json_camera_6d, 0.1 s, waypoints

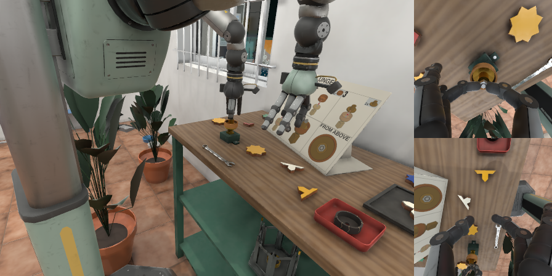R 237 -38 631, -3 91 41, -76 25 -60, 32, tips 0 -25 145, 23 103 129, 0 24 146, -23 100 131. L 98 -82 923, -3 91 42, -22 40 -89, 7, tips 0 14 129, 23 -80 144, 0 -11 131, -23 -78 145. Base. Camera 401, 4 -91 -41
{"right": {"position": [0.237, -0.038, 0.631], "rotation": [0.650, 0.331, -0.684, -0.759, 0.249, -0.601], "gripper": 0.032, "thumb": [0.000, -0.025, 0.145], "index": [0.023, 0.103, 0.129], "middle": [0.000, 0.024, 0.146], "ring": [-0.023, 0.100, 0.131]}, "left": {"position": [0.098, -0.082, 0.923], "rotation": [0.976, 0.119, -0.183, -0.216, 0.399, -0.891], "gripper": 0.007, "thumb": [0.000, 0.014, 0.129], "index": [0.023, -0.080, 0.144], "middle": [0.000, -0.011, 0.131], "ring": [-0.023, -0.078, 0.145]}, "base": [0.000, 0.000, 0.000]}

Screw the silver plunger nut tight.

{"right": {"position": [0.237, -0.038, 0.631], "rotation": [0.640, 0.337, -0.691, -0.768, 0.244, -0.592], "gripper": 0.032, "thumb": [0.000, -0.026, 0.145], "index": [0.023, 0.102, 0.129], "middle": [0.000, 0.023, 0.146], "ring": [-0.023, 0.104, 0.128]}, "left": {"position": [0.097, -0.081, 0.923], "rotation": [0.996, 0.068, -0.065, -0.087, 0.412, -0.907], "gripper": 0.009, "thumb": [0.000, 0.015, 0.129], "index": [0.023, -0.080, 0.145], "middle": [0.000, -0.012, 0.131], "ring": [-0.023, -0.078, 0.145]}, "base": [0.000, 0.000, 0.000]}
